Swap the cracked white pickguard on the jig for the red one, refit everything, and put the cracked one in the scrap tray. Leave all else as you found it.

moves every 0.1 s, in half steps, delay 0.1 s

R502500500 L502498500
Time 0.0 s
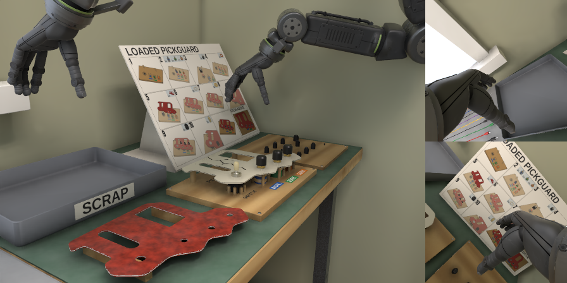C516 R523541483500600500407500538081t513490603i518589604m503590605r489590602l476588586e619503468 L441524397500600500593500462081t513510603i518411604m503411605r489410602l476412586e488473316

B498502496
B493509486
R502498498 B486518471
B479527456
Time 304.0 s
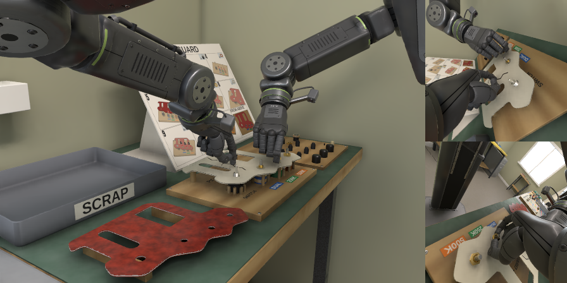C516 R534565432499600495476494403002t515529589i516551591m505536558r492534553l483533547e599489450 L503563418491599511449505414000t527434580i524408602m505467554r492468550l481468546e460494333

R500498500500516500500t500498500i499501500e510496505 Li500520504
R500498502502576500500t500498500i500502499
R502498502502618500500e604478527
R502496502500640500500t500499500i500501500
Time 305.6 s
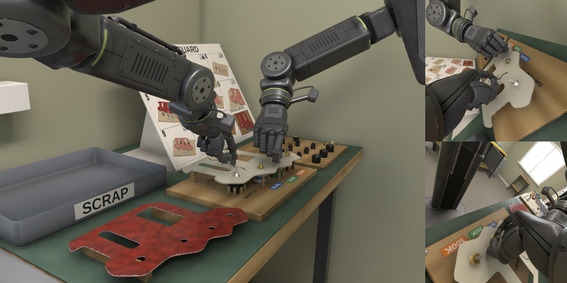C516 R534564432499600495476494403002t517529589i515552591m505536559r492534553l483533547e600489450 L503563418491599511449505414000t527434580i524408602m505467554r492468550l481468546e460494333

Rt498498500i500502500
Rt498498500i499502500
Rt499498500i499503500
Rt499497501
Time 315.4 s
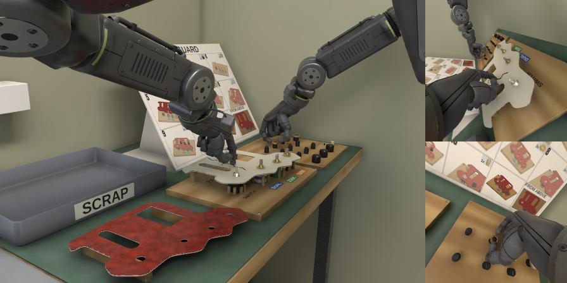C516 R542570488500598479432516572012t514522591i514557592m505536558r492535551l482534546e615484453 L503563418491599511449505414000t527434580i524408602m505467554r492468550l481468546e460494333

Rm500501502r500500502l500500501 Li500519504
Rl501499502
Rm500500501l500500501
Rr500500501l500500501
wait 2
Re506514499
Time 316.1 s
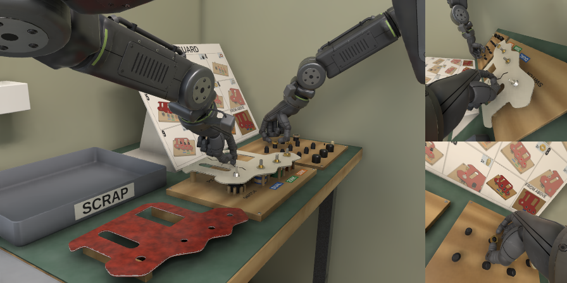C516 R542570488500598479432516572012t515522590i515557591m505536562r492534555l482533550e615484453 L503563418491599511449505414000t527434580i524408602m505467554r492468550l481468546e460494333

Re517528496 Li500520504
Re525544493
R500500500e525554491
Re526560487
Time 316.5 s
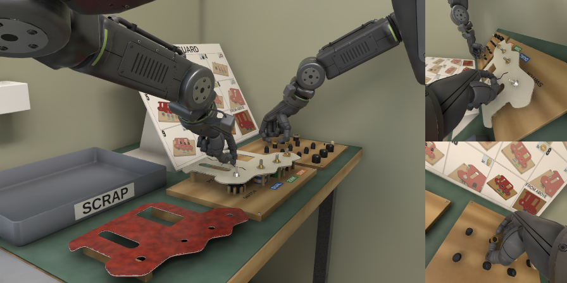C516 R542570488500598479432516572012t515522590i515557591m505536562r492534555l482533550e617487453 L503563418491599511449505414000t527434580i524408602m505467554r492468550l481468546e460494333

Re522562484 Li500520505
Re520560482
Re514560481
hold
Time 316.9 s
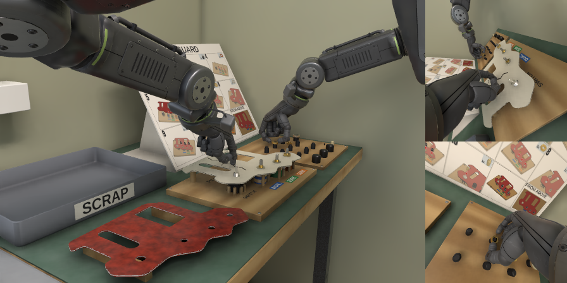C516 R542570488501598478432516571012t515522590i515557591m505536562r492534555l482533550e621496451 L503563418491599511449505414000t527434580i524408602m505467554r492468550l481468546e460494333

hold
hold
hold
hold
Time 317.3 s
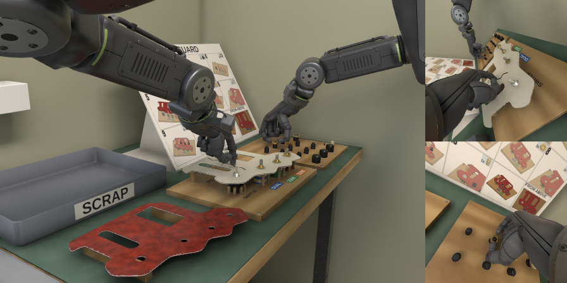C516 R542570488500598479432516572012t515522590i515557591m505536562r492534555l482533550e622501449 L503563418491599511449505414000t527434580i524408602m505467554r492468550l481468546e460494333

R498494502489498491500t500498500i500501500
R498484504480494482500
R496468504474476475500 Li500520504
R494452497474456475500
R492438477476432475500
